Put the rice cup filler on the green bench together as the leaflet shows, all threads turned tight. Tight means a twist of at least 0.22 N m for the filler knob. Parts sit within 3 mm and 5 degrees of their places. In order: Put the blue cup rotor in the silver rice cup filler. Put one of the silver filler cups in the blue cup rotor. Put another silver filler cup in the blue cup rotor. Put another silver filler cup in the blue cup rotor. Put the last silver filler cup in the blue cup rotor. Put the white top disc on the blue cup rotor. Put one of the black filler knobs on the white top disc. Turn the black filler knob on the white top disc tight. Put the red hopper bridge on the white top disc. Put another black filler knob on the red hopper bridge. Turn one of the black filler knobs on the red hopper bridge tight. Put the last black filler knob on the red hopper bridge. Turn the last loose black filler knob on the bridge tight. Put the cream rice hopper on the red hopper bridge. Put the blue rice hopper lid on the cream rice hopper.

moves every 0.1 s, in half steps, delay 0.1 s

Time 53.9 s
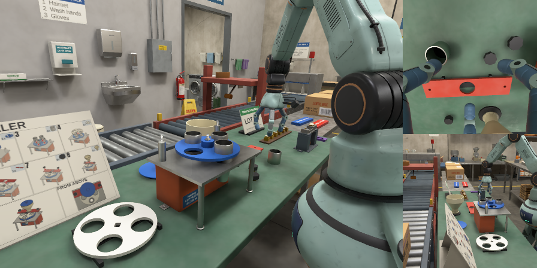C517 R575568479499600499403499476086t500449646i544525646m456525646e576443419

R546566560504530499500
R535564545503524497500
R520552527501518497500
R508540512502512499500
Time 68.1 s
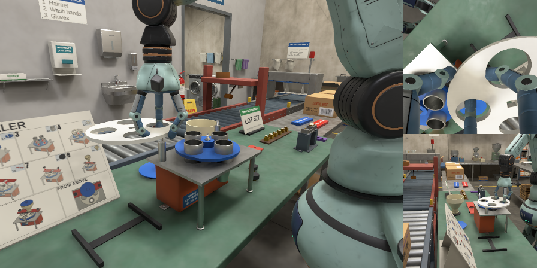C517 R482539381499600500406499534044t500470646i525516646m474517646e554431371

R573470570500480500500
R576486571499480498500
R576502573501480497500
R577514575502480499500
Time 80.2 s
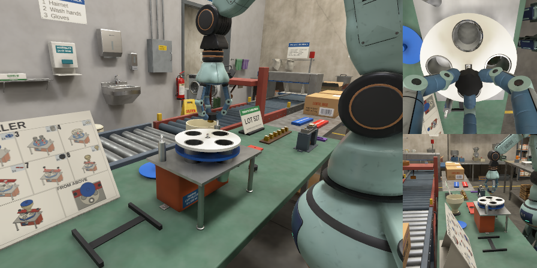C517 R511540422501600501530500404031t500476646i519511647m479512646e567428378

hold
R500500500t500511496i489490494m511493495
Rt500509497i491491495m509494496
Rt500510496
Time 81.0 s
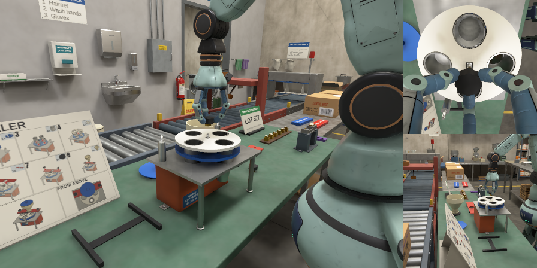C517 R510543422500600500531500405031t500476646i519510647m478512646e565428379

R500510500
R498510501
R500510500
R500510500
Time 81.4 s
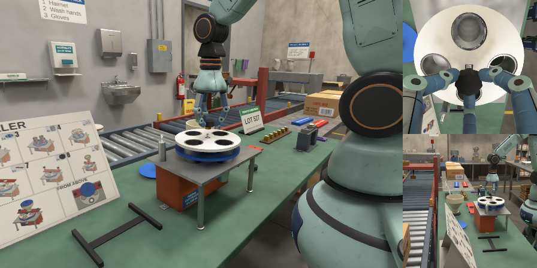C517 R510545422500600500531500405031t500476646i519510647m478512646e564429380

R500510500
R500512500
R500512500
R500510500
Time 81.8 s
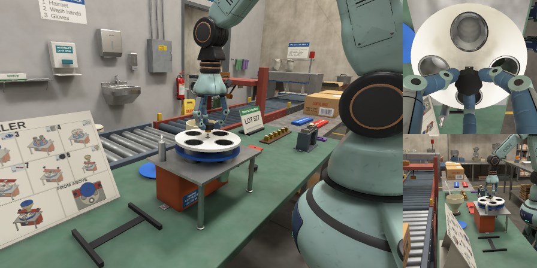C517 R510547422500600500531500405031t500476646i519510647m478512646e563429381

R500510500
R500510500
R500510500
R500510500
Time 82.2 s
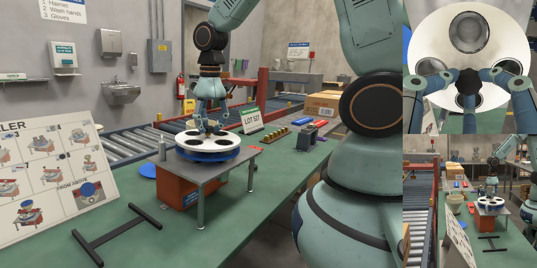C517 R510550422500600500531500405031t500476646i519510647m478512646e562430381

hold
R500500500t500511496i490491495m509492496
Ri489491494m510492495
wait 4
R500500500500546500500
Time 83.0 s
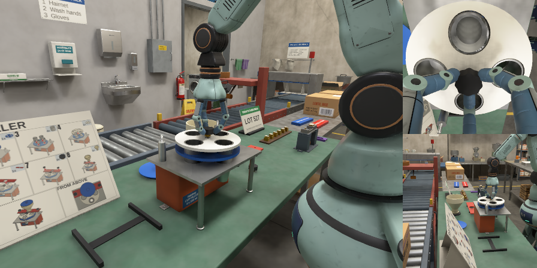C517 R510551422500600500531500405031t500476646i519510646m478512646e561430382

R500500500500592500500i491492496m508493497
R500500500500608500500i490492495m508492496
R501500502500610500500t500513495i488491494m510491495
R501500502500610500500i486490493m512490494
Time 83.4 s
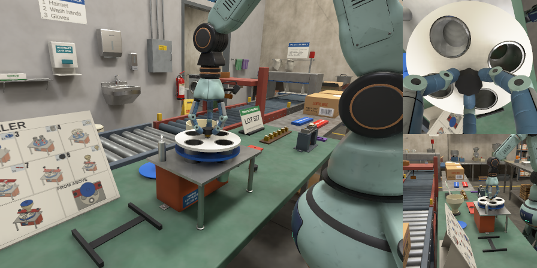C517 R510551421500600500478500402031t500476646i520510647m478512646e561430382

R501500502500610500500t500514494i486489492m513489493
R503500501500612500500
R503500501500602500500
R503500501500564500500
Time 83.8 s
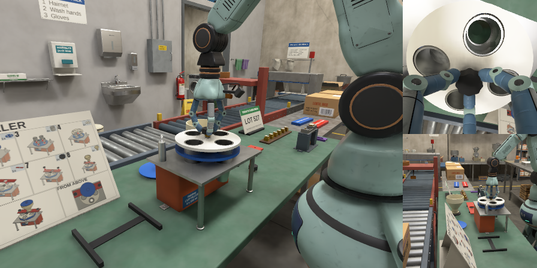C517 R510551421500600500413500450031t500477646i519511646m478512646e561430382

R503500501500522500500
R503500501500504500500
hold
Rt500510496i489491494m510492495
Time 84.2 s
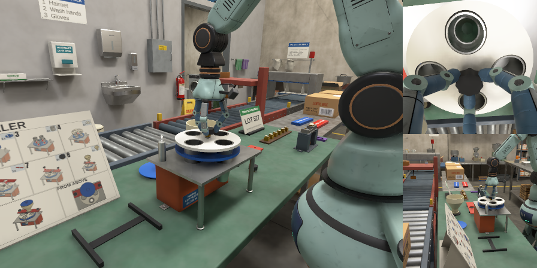C517 R510551422500600500403500477031t500477646i519511646m478512646e561430382

Rt500503499i496497499m503497499
R503498501t500499500i501500500m499500500
Rt500497500i503501500m497501500
Rt500495500i504502500m496502500
Rt500485500i514508499m487507500
Rt500487500i514508499m489506500
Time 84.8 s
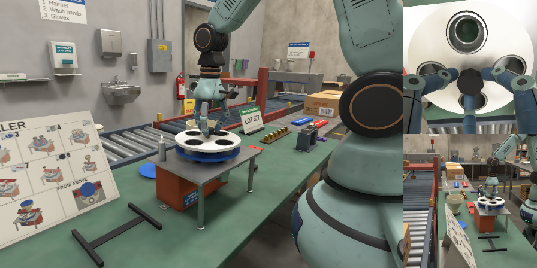C517 R510550422500600500403500477039t500473646i523513647m475514646e561430382

Rt500491500i510506499m493504500
R499500498500492500500i503502500
R500500500500454500500
R504500499500420500500
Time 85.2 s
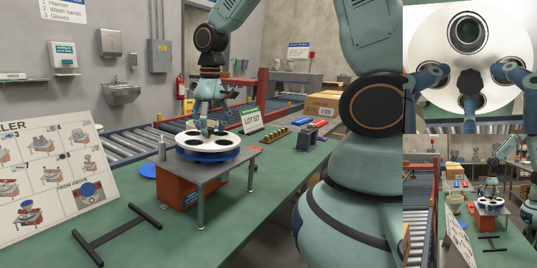C517 R510550422500600500404500471062t500461646i534520646m466519647e561430382

R517498494500440500500
R533498491500476500500
R535498503
R529500515
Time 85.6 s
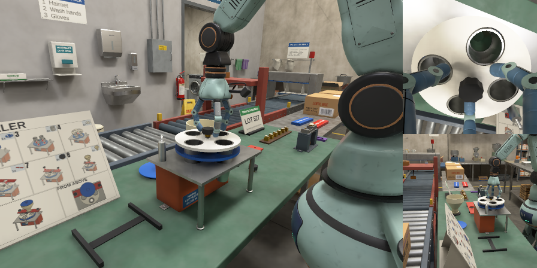C517 R514550421499600500421500439064t500461646i534520647m463522647e564429380

R530502513
R533500503m507495499
R532500489m508495499
R528500478m510495498
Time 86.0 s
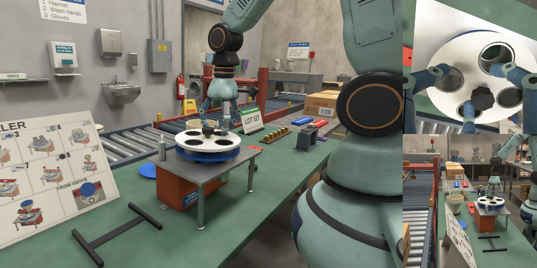C517 R520550423499600500421499439066t500461646i534520647m460521647e567428379

R517500469m512497498
R503500465m511499499
R488502466m509505500
R478502474m504508501
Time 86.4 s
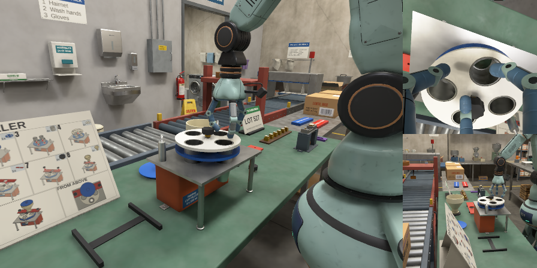C517 R523550417500600500420500440057t500461646i534520647m470510645e571427376

R469504485m500511502
R465504495m495511502
R465504510m491511503
R472504522m487509503
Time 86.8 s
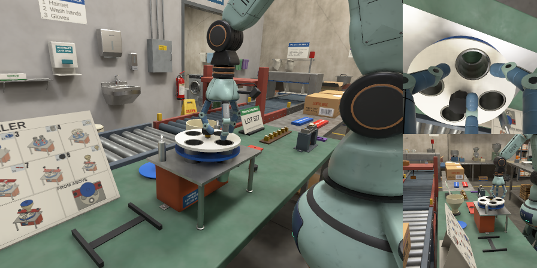C517 R518550414500600500421500439054t500461646i534520647m479518644e569427376

R481502532m486508503
R495502535m486504503
R509502533m488499502
R520500527m492495501
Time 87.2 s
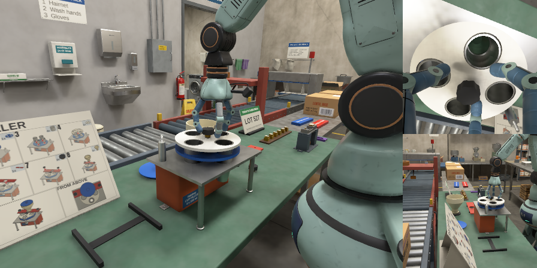C517 R515550420500600500421500439067t500461646i534520647m466532647e565429379

R529500515m497492500
R533500503m501491500
R531500491m505489499
R526500478m508488499
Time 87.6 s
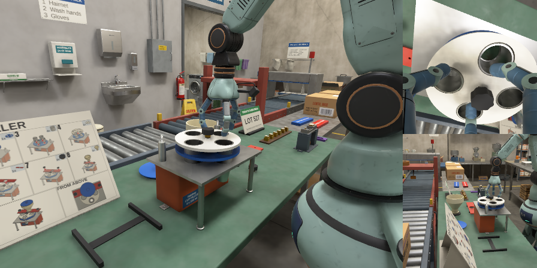C517 R521550423499600500421499439071t500461646i534520647m455526648e567428379

R517502469m512490498
R505500465m513492498
R490500465m515500499
R478502472m511506500
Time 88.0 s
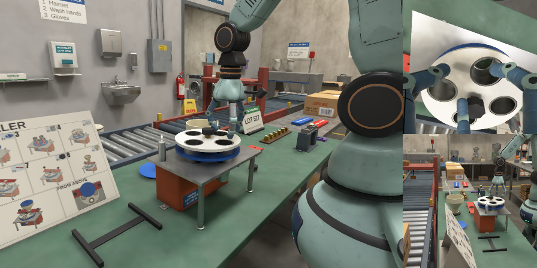C517 R523550417500600500420500440061t500461646i534520647m463507645e570427376

R468502481m506510501
R465504495m500513502
R465504510m494513504
R469504521m488513505
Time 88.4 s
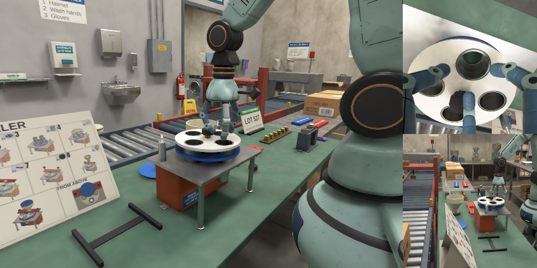C517 R518550414500600500420500440051t500461646i534520647m481512642e569427376

R481504530m482511505
R491504535m479508505
R498502526m479502503
Rm486496502
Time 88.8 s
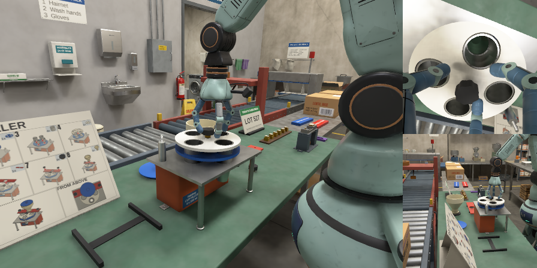C517 R514550419500600500421500439065t500461646i534520647m468531647e565429379

Rm493495500
Rm502493499
Rm506493499
Rm507495499
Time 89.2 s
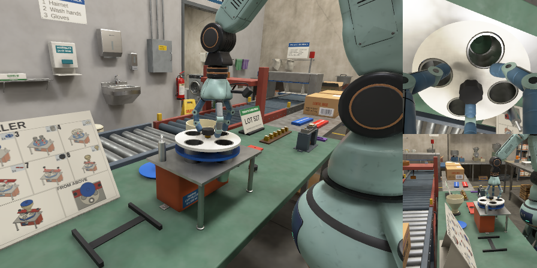C517 R515550420500600500420500439067t500461646i534520647m460524647e565429380

R505500507m506496499
R515500514m506496499
R527500516m506495499
R533500510m507493499
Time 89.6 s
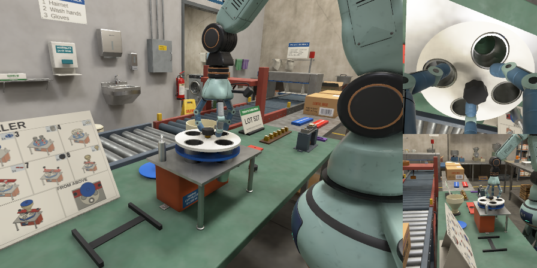C517 R516550422500600500420500439066t500461646i534520647m462524647e565429380

R535500496m509493499
R530500483m510494498
R522500473m511496498
R512502466
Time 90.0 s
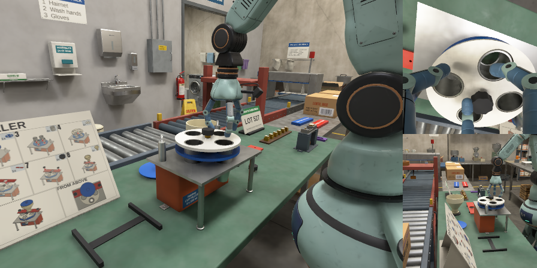C517 R523550421500600500420500440062t500461646i534520647m464515646e568428378

R496500465
R483502468m502504501
R473502478m499507502
R467502490m496510503
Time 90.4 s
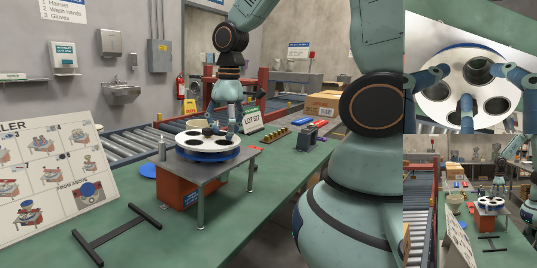C517 R522550414500600500420500440054t500461646i534520647m475509644e570427375

R465502504m492512503
R468504517m488512504
R476504527m483510504
R488502534m482508504
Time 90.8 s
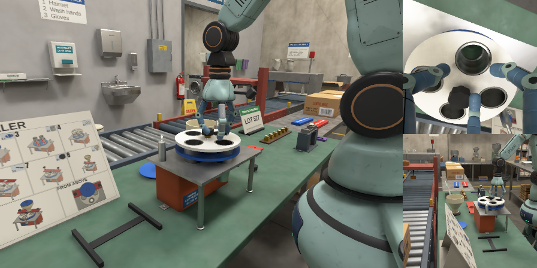C517 R515550415500600500421500439057t500461646i534520647m479523645e567428377

R502502535m484503502
R515502531m489498501
R526500521m495495500
R530498508m502494499
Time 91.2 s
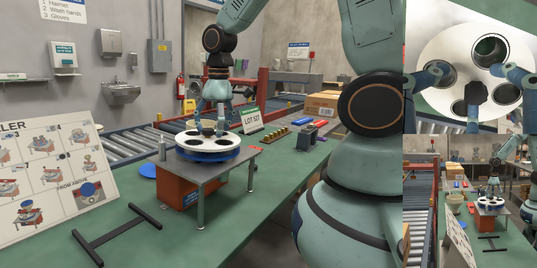C517 R517551422500600500421500439069t500461646i534520647m460529648e565429380

R530500496m506491499
R528502484m508491499
R522500473m511491498
R512500466m514494498
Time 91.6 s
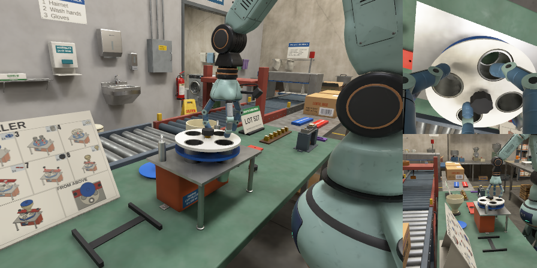C517 R522551421499600500420500440068t500461646i534520647m455519647e568428379

R498500465m515498498
R484502467m512504500
R473502478m507508501
R464502489m501511502
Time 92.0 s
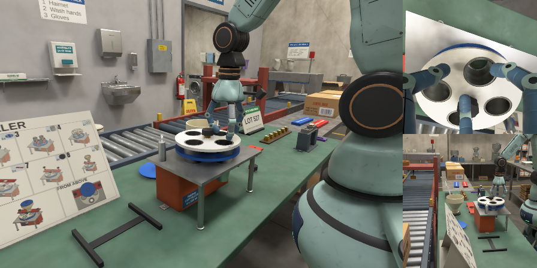C517 R522550415500600500420500440055t500461646i534520647m473508644e570427376

R463504502m495511503
R467504516m490512504
R473504526m485510504
R479504537m481507504
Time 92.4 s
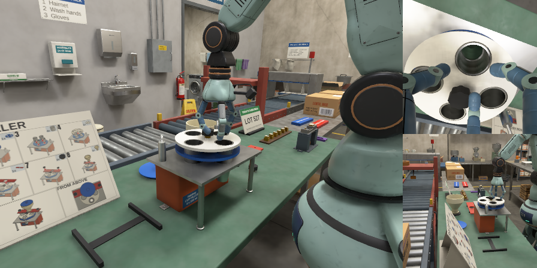C517 R515551415500600500420500439055t500461646i534520647m481521644e567428377

R479502537m481502503
R476502527m486497502
R477502514m497495500
Rm503495499
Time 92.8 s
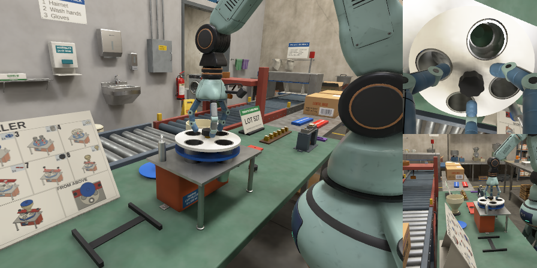C517 R511551422500600500420500439067t500461646i534520647m461525648e562430382

R496500499m505495499
hold
Rm502498500
Rt500511500i490494500m510495500
